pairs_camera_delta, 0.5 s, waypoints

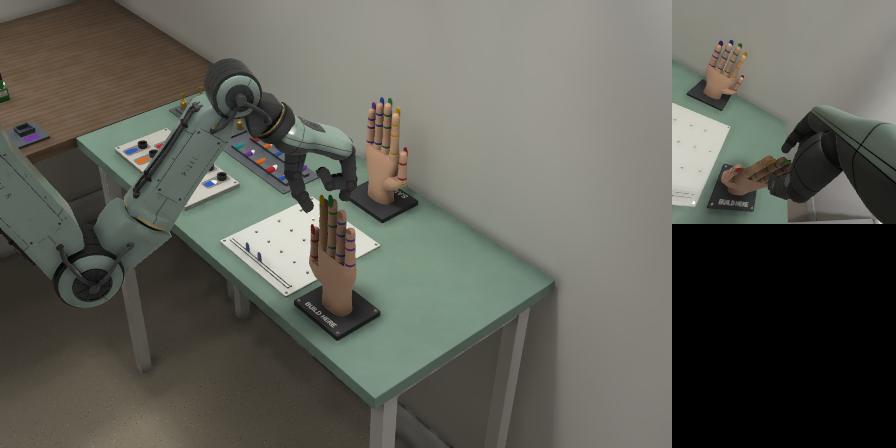R -16 -44 1437, 10 83 54, 93 -28 25, 27, tips 19 24 149, 20 87 150, 8 52 89, -13 48 79. Base. Camera 1066, 0 -80 -60

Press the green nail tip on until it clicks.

position x=-7 y=+5 z=+8 rotation rx=+3.6 ry=+3.6 rz=+8.9 grip=-1 thumb thumb_x=+0 thumb_y=+0 thumb_z=+0 index index_x=-1 index_y=+0 index_z=+0 middle middle_x=+0 middle_y=+0 middle_z=+0 ring ring_x=+0 ring_y=+0 ring_z=+0 | base forward=+0 left=+0 turn_left=+0.0
